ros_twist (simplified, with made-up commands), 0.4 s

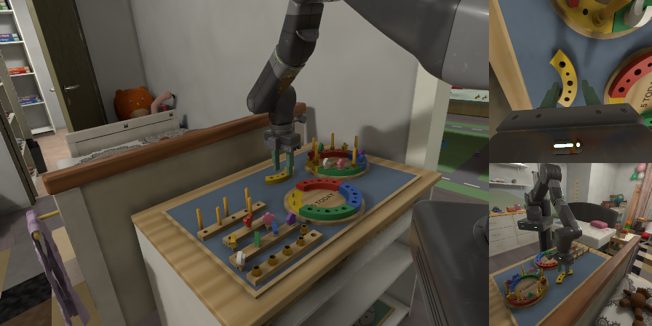R 570 412 45, 0 0 -100, -51 -86 0, 44. Base. Camera -276 232 439, 87 32 -39, 31 -95 -9

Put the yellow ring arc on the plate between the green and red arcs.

twist: {linear: {x: -0.001, y: 0.000, z: -0.043}, angular: {x: 0.00, y: 0.00, z: 0.00}}
gripper: {position: 0.044}
cmd_vel: {linear: {x: 0.000, y: 0.000}, angular: {z: 0.000}}
